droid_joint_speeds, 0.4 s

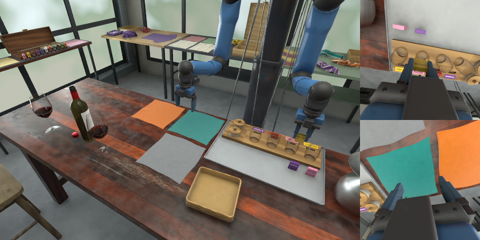R joints 5 3 105 0 -108 -5, 450 -250 126, 0 0 -100, 0 -100 0, 94. L joints 19 -5 116 0 -112 -13, 379 320 140, 0 0 -100, 10 -99 0, 35. Torso joints 781. Base. Camera 1229 299 724, -65 -49 -59, -59 80 -1

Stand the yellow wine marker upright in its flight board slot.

[0.00, 0.00, 0.00, 0.00, 0.00, 0.00, 0.00, 0.57, -0.27, 0.25, 0.00, 0.03, -0.57, 0.68, 0.000, 0.000, 0.000, 0.000]
